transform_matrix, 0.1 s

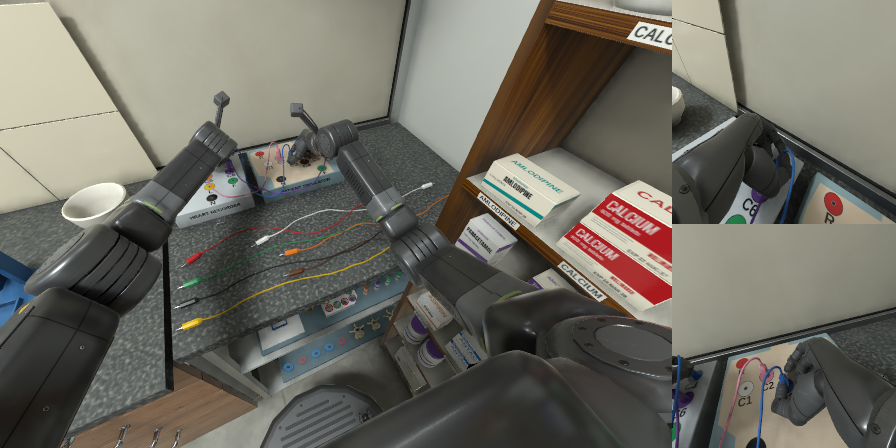R 711 -145 60, 32 61 -72, 89 -45 1, 10, tips 17 29 107, 17 65 108, 6 43 73, -10 41 64, -22 39 59. L 777 23 72, 55 -41 -72, -60 -80 -1, 0, tips 19 -41 105, 20 -49 106, 6 -45 63, -10 -43 56, -22 -42 51. Base. Camera 79 -31 495, 60 -25 -76, -37 -93 1
right matrix: 0.321 0.891 0.322 0.711 0.645 -0.455 0.614 -0.145 0.693 0.011 -0.720 0.060; gripper: 0.010; thumb: 0.017 0.029 0.107; index: 0.017 0.065 0.108; middle: 0.006 0.043 0.073; ring: -0.010 0.041 0.064; little: -0.022 0.039 0.059
left matrix: 0.575 -0.602 0.554 0.777 -0.439 -0.798 -0.412 0.023 0.690 -0.006 -0.724 0.072; gripper: 0.000; thumb: 0.019 -0.041 0.105; index: 0.020 -0.049 0.106; middle: 0.006 -0.045 0.063; ring: -0.010 -0.043 0.056; little: -0.022 -0.042 0.051
base: 0.000 0.000 0.000

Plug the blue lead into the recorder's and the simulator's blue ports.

right matrix: 0.330 0.891 0.312 0.711 0.651 -0.454 0.608 -0.143 0.684 0.002 -0.730 0.065; middle: 0.006 0.044 0.074; ring: -0.010 0.041 0.065; little: -0.021 0.039 0.059
left matrix: 0.585 -0.597 0.549 0.776 -0.437 -0.802 -0.408 0.025 0.684 -0.001 -0.730 0.059; thumb: 0.021 -0.062 0.090; index: 0.024 -0.030 0.091; ring: -0.011 -0.043 0.056
base: 0.000 0.000 -0.001
